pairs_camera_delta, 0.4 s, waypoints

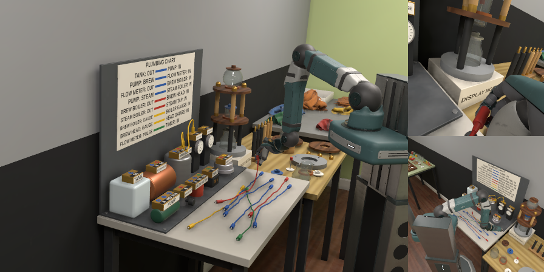R 240 122 2264, -53 79 30, -6 -39 92, 12, tips 17 28 107, 17 66 108, 6 43 74. Base. Camera 777, 6 -96 -27

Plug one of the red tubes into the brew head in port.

position x=+16 y=-1 z=+17 rotation rx=+3.6 ry=-10.7 rz=-25.3 grip=-1 thumb thumb_x=-1 thumb_y=+0 thumb_z=+1 index index_x=+0 index_y=+0 index_z=+0 middle middle_x=+0 middle_y=+0 middle_z=+0 | base forward=+0 left=+0 turn_left=+0.0
